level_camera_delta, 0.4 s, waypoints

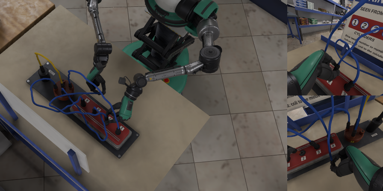R -55 1476 669, 46 75 -47, -89 42 -19, 3, tips 17 35 124, 16 60 125, 7 45 62, -10 43 55, -22 42 50. L -20 1417 518, -75 64 -16, -21 0 98, 4, tips 15 -34 124, 15 -61 127, 6 -45 62, -10 -43 56, -22 -42 51. Base. Camera 1559, 9 91 41, 100 -10 0

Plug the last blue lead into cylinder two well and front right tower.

R500500500500500500497t499512496i502488496m500500501r500500500l500500500 L500500500500500500496t501484494i503518494m500500501r500500500l500500500 B500500500
